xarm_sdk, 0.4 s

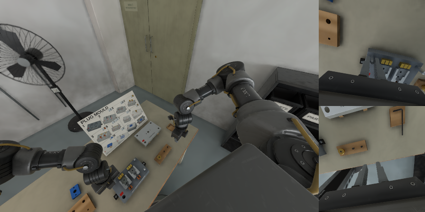R 381 -300 148, 0 0 -100, 42 -91 0, 25. L 351 131 71, 0 0 -100, 41 -91 0, 13. Base. Camera 124 -38 769, 64 -33 -69, -45 -89 0
right.set_servo_cartesian([380.6, -300.0, 147.6, -180.0, 0.0, 25.0])
right.set_gripper_position(193)
left.set_servo_cartesian([351.1, 131.1, 71.5, 180.0, -0.2, 24.4])
left.set_gripper_position(102)
base.move(0.0, 0.0, 0.0)

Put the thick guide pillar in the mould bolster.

right.set_servo_cartesian([380.3, -299.8, 147.9, -180.0, 0.0, 25.0])
left.set_servo_cartesian([351.1, 131.0, 76.1, 180.0, -0.1, 24.4])
left.set_gripper_position(159)
